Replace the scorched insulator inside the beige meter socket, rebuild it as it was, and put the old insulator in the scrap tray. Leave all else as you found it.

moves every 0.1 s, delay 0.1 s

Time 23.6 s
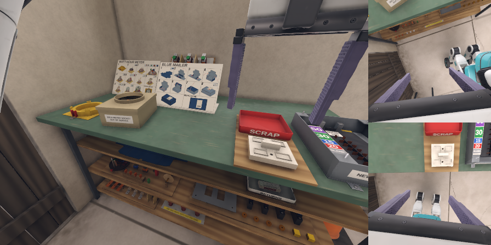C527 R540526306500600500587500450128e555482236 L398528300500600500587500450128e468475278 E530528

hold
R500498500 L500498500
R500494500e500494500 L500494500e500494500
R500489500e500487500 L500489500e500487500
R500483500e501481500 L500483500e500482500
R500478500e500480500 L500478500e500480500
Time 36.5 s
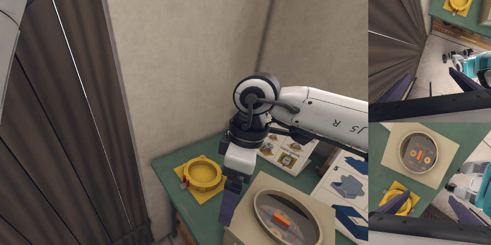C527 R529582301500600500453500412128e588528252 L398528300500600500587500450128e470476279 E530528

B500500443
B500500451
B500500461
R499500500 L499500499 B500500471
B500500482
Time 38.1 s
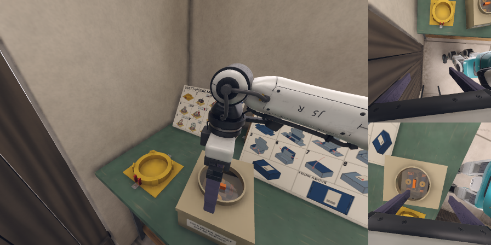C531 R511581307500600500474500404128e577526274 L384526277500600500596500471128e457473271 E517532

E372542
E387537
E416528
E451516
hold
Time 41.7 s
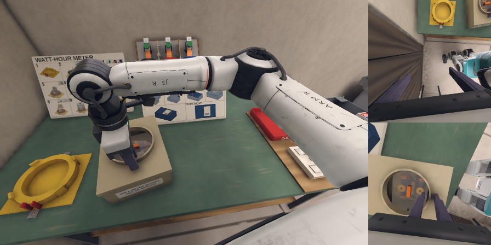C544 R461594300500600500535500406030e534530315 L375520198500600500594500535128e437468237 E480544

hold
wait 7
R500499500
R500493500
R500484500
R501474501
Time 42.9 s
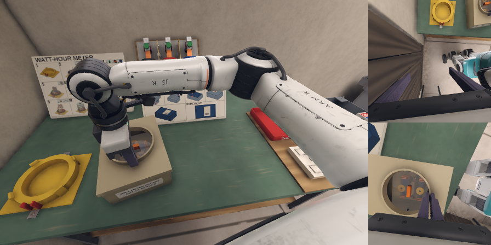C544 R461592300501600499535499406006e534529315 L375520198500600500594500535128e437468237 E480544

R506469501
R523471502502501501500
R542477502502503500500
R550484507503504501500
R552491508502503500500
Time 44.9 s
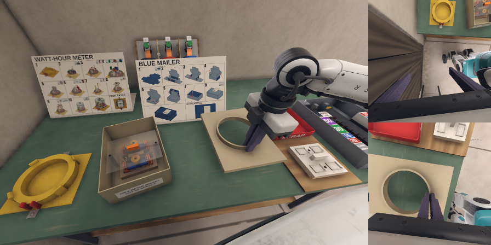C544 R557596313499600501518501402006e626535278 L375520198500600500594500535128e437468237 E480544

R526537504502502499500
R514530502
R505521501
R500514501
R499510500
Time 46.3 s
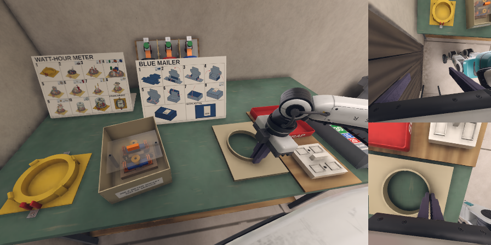C544 R567615315499600502515502401018e629536273 L375520198500600500594500535128e437468237 E480544

hold
R500495500
R500485500
R492477500
R478473500500499500500
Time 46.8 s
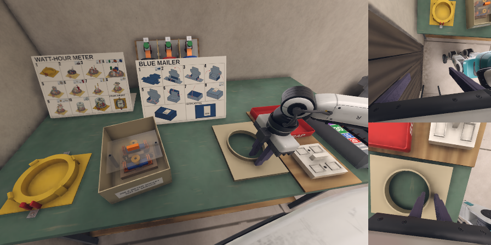C544 R566611315499600502515502401030e629536273 L375520198500600500594500534128e437468237 E480544

R464474501500498499500e483500535
R456477502500498499500e476499543
R452481502499497500500e469497546
R450484501499497500500
R449485501500498500500
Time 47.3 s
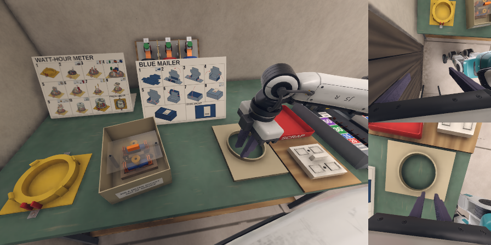C544 R545599315500600502519502402030e614536295 L375520198500600500594500534128e437468237 E480544

R449487501500498501500
R449489501499497501500
R449489501500497500500
R449490501500497500500
R449491501500497501500e450493520
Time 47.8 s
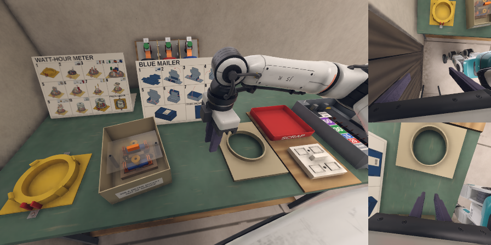C544 R516592316501600502524501403030e587534313 L375520198500600500594500534128e437468237 E480544

R448492502500497501500e451491515 Le500500500
R448494502500497501500
R448494501500497501500
R448494501500497501500
R448497501
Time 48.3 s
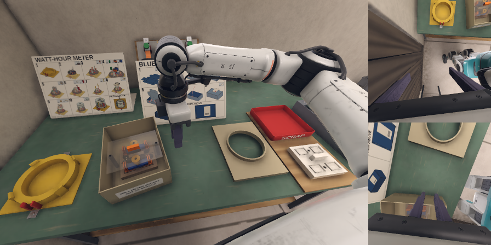C544 R488588316500600500530500404030e559530319 L375520198500600500594500535128e437468237 E480544

R448499502500498501500
R448501502500497501500
R450505502500497501500
R458510502501497501500
R473514502
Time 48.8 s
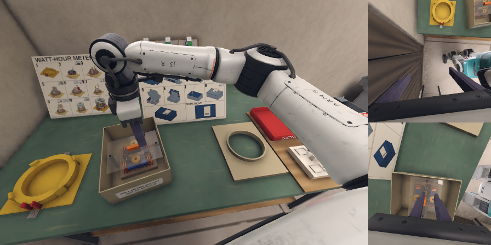C544 R460589317501600499534499406030e532530314 L375520198500600500594500535128e437468237 E480544

R487513502
R496507501
hold
R500500500500500500500
hold
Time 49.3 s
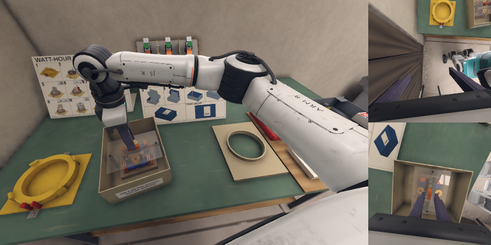C544 R454593317500600500535500406030e529532313 L375520198500600500594500535128e437468237 E480544

hold
R500507501
R500514501
R500515500
R500512500
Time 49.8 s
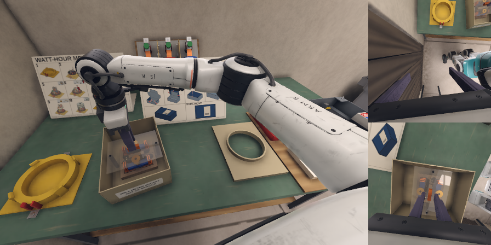C544 R454597317500600500535500406030e529534313 L375520198500600500594500535128e437468237 E480544

R500508500
R500505500
hold
hold
R500500500
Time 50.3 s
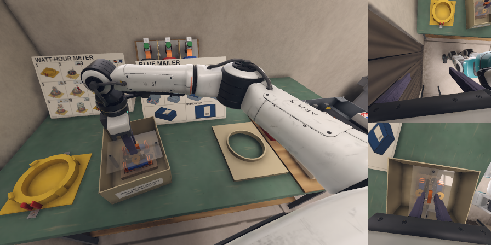C544 R454600317500600500535500406030e529535313 L375520198500600500594500535128e437468237 E480544

hold
R500500500500500500470
hold
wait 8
R500499501
R500492501
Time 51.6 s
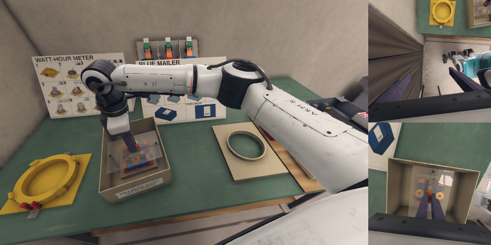C544 R454600317500600500535500406011e529535313 L375520198500600500594500535128e437468237 E480544

R500484501
R500476500
R500474500
R500489499
hold
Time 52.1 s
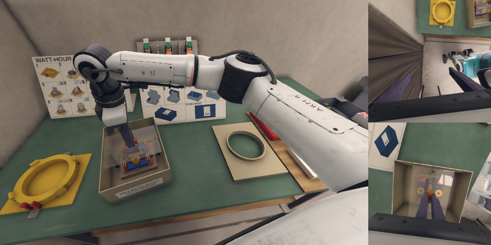C544 R454592317500600500535500406011e529531313 L375520198500600500594500535128e437468237 E480544

hold
hold
R502492501
R506485503
R519482511500501500500
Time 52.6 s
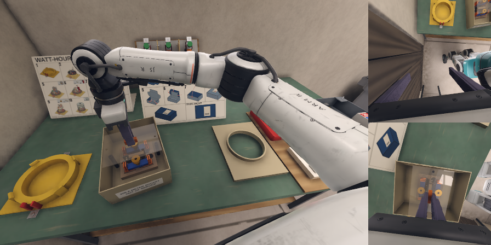C544 R455589318500600500535500406011e530530313 L375520198500600500594500534128e437468237 E480544

R533485519500502500500
R543490524499502500500
R547496526499503500500
R547502527500503500500
R547506526500503499500
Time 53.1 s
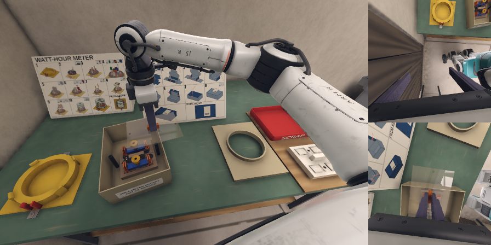C544 R478585331499600500530500405011e552529318 L375520198500600500594500535128e437468237 E480544

R546511526
R545516526500502499500
R542523524500503499500
R536530520
R524540513500501500500
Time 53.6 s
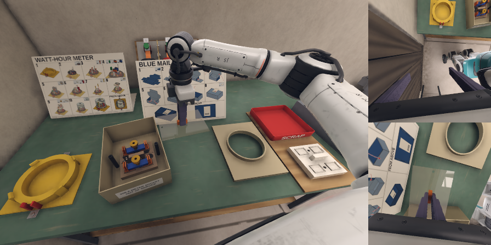C544 R501596344500600500526500404011e571535318 L375520198500600500594500535128e437468237 E480544

R512546507
R504545503
R501539501
R500528500
R500516500
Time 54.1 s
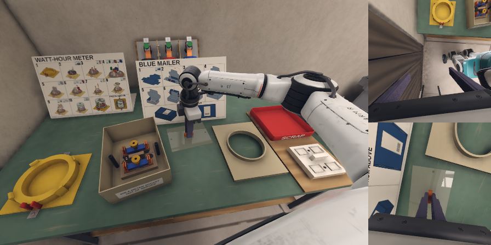C544 R505618346500600499526499403011e573545317 L375520198500600500594500535128e437468237 E480544

R499506500
hold
R500500499
hold
R500501500500500500533
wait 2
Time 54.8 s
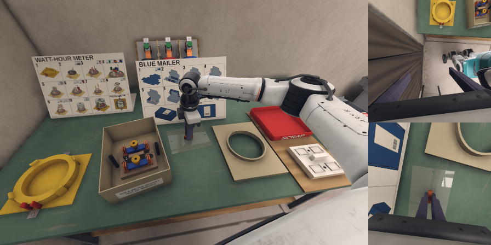C544 R504619346500600500526500403011e573546317 L375520198500600500594500535128e437468237 E480544

hold
hold
hold
R500498500
R500488500
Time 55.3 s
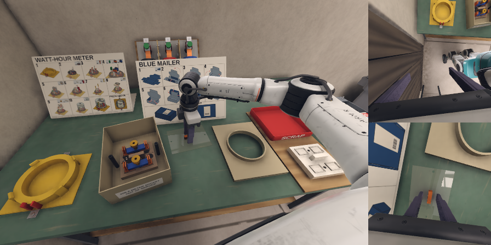C544 R504619346500600500526500403044e573546317 L375520198500600500594500535128e437468237 E480544

R500477500500504500500
R496467497500522500500
R491461493500540500500e496482502
R483462487500549500500e489482503
R476467481500552500500e482484504
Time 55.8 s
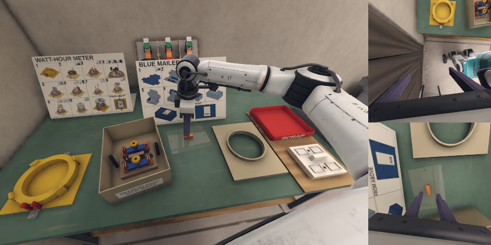C544 R500602343500600500475500403044e571538318 L375521198500600500594500535128e437468237 E480544

R471474477500553500500
R468480474499553500500
R466485473499553500500
R466489473500554500500
R465492473500554500500
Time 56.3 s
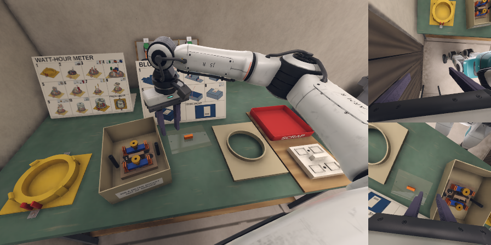C544 R483591329500600500405500469044e557533319 L375520198500600500594500535128e437468237 E480544

R464496472499553500500
R464500471499553500500
R465504472500553500500
R467510473500552500500
R470516476500550500500
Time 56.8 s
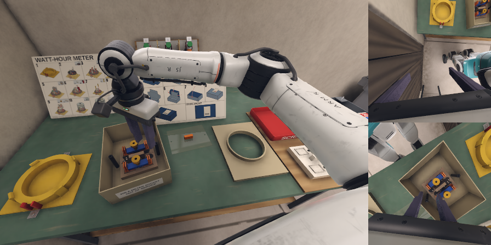C544 R464592313500600500422500563044e538532316 L375520198500600500594500535128e437468237 E480544

R479519484500540501500
R489517492500528501500
R496510497500514500500
R500504499500504500500
hold
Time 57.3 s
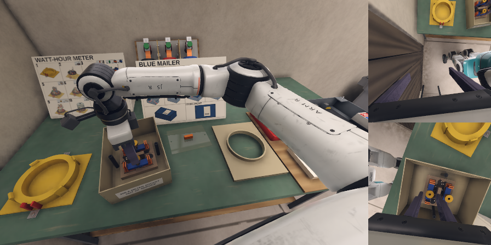C544 R457599308500600500457500590044e532535315 L375520198500600500594500535128e437468237 E480544

hold
R500506501
R500513501
R500514501
R500510501
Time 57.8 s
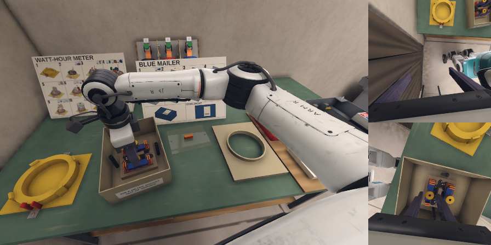C544 R458603309500600500457500590044e533537315 L375520198500600500594500535128e437468237 E480544

R501507500
R501504500
R500502500
hold
hold
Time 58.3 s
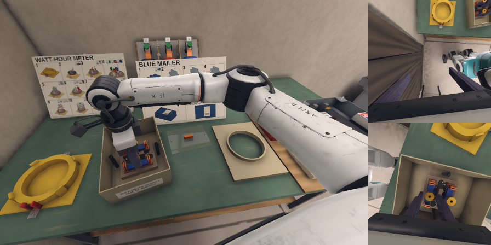C544 R458605309500600500457500590044e533539315 L375520198500600500594500535128e437468237 E480544

hold
R500500500500500500460
R500500500500500500460
R500500500500500500460
R500500500500500500467
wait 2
R500500500500487500500
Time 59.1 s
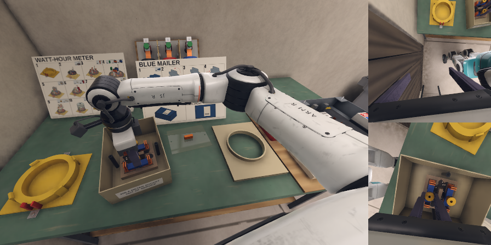C544 R458605309500600500457500590029e533539315 L375520198500600500594500535128e437468237 E480544

R500500500500464500500
R500500500500447500500
R500500500500442500500
R500499499500441500500
R500499499500441500500
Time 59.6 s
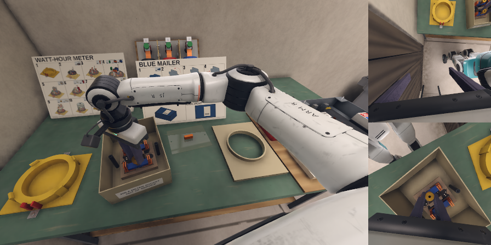C544 R458605309500600500402500522027e533538315 L375520198500600500594500535128e437468237 E480544

R500499499500442500500
R501499499500442500500
R501499499500442500500
R501499499500442500500
R501499499500442500500
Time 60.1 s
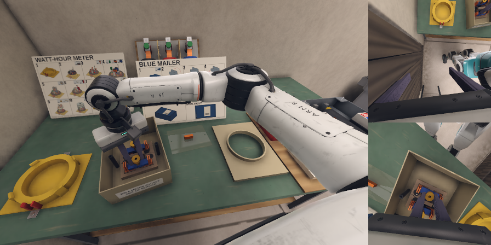C544 R457605309500600500436500423027e532537314 L375520198500600500594500535128e437468237 E480544

R501499500500442500500
R502499500500442500500
R502499500500442500500
R502499500500442500500
R502499501500442500500
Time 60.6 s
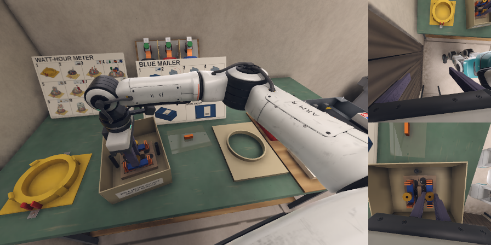C544 R457605309500600500540500408027e532537315 L375520198500600500594500535128e437468237 E480544

R502499501500442500500
R502499501500443500500
R501499501500443500500
R501499501500442500500
R501499502500442500500
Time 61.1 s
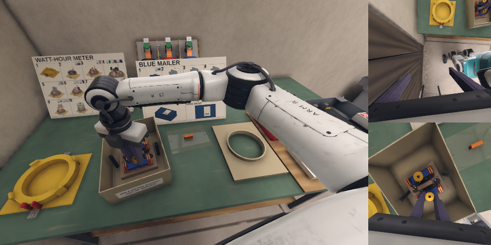C544 R458605309500600500600500494027e533537315 L375520198500600500594500535128e437468237 E480544

R501499502500442500500
R500499502500442500500
R500499501500442500500
R500499501500442500500
R500499501500442500500
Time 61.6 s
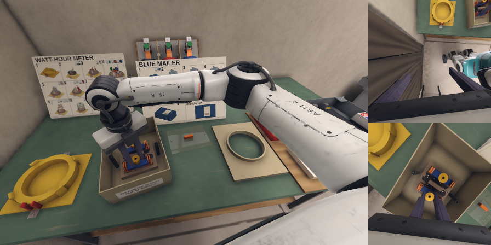C544 R458605309500600500551500586027e533537315 L375520198500600500594500535128e437468237 E480544

R500499501500455500500
R499499501500479500500
R499499501500495500500
hold
hold
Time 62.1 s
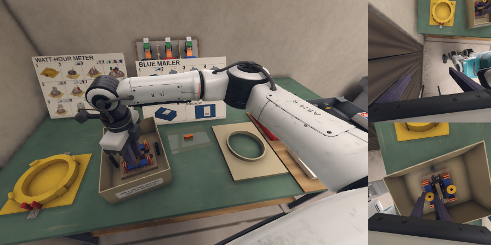C544 R458605309500600500512500599027e533537315 L375520198500600500594500535128e437468237 E480544

R499499500500508500510
R499499500500518500509
R499499501500535500500
R499499501500551500500
R500500500500558500500
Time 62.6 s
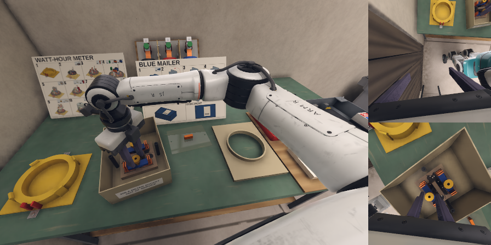C544 R458605309500600500558500581036e533536315 L375520198500600500594500535128e437468237 E480544

R501501499500559500500
R501501499500559500500
R500500500500559500500
R500500500499559500500
R500500500499559500500
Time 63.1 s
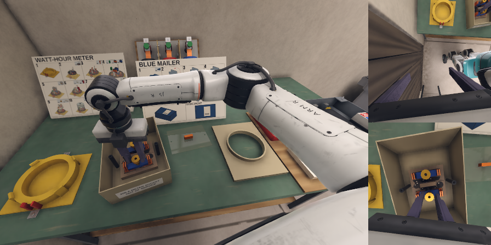C544 R458605309500600500599500483036e533537315 L375520198500600500594500535128e437468237 E480544

R500500500500559500500
R500500500500559500500
R500500500500559500500
R500500500500559500500
R500500500500559500500
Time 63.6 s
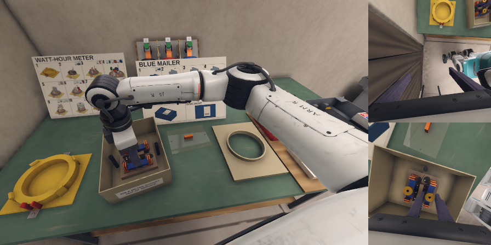C544 R458605309500600500528500404036e533537315 L375520198500600500594500535128e437468237 E480544

R500500500500559500500
R500500500500559500500
R500500500500559500500
R500500500500559500500
R500500500500559500500
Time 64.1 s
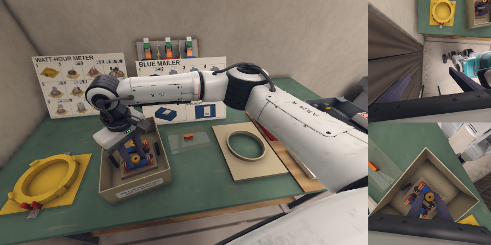C544 R458605309500600500426500433036e533537315 L375520198500600500594500535128e437468237 E480544

R500500500500559500500
R500500499500559500500
R500500499500559500500
R500500500500559500500
R500500500500559500500
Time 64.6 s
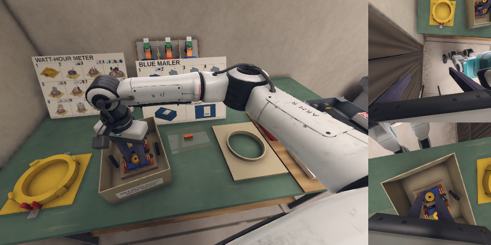C544 R458605309500600500408500538036e533538315 L375520198500600500594500535128e437468237 E480544

R500500500500555500500
R500500500500534500500
R500500500500512500500
hold
hold
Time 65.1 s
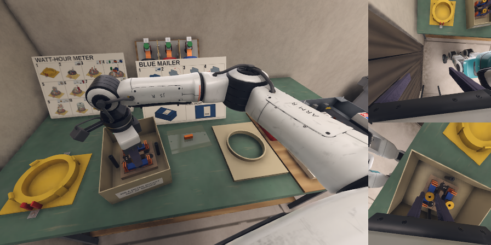C544 R458605309500600500440500580036e533538315 L375520198500600500594500535128e437468237 E480544

R500500500500492500464
R500500500500482500500
R500500500500465500500
R500500500500450500500
R500500500500443500500
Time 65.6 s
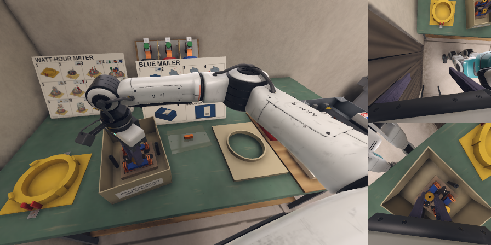C544 R458605309499600500409500541029e533538315 L375520198500600500594500535128e437468237 E480544

R500500500500441500500
R500500500500441500500
R501500500500441500500
R501500500500441500500
R501500500500441500500
